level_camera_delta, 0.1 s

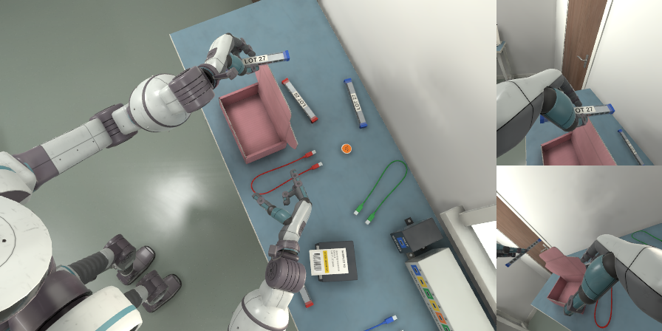R 94 1108 228, -48 33 81, 85 -5 52, 75, tips 22 -10 153, 21 118 156, 9 54 93. L 15 969 551, 67 72 18, 21 5 -98, 9, tips 24 -38 153, 23 -78 155, 9 -56 79. Base. Camera 2123, 1 97 25, 100 -1 0

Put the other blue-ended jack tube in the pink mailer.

R552520532492505498488t500511500i500494498m500500500 L441522500506529499491t501490498i501510497m500500500 B500500500
